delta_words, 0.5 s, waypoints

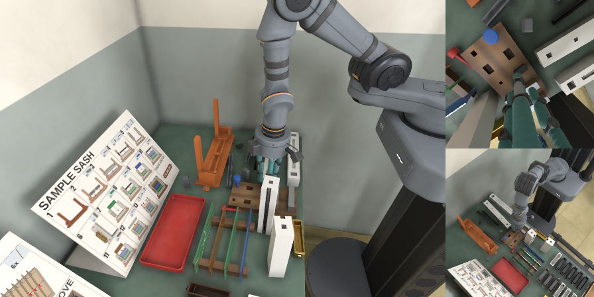R 125 624 584, -1 100 0, 9 0 100, 33. Base. Camera 1468, -2 64 77, 100 3 0

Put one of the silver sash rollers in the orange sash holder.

R right 34 down 1 near 24 ccw 23 tipright 1 open 17 B500500500
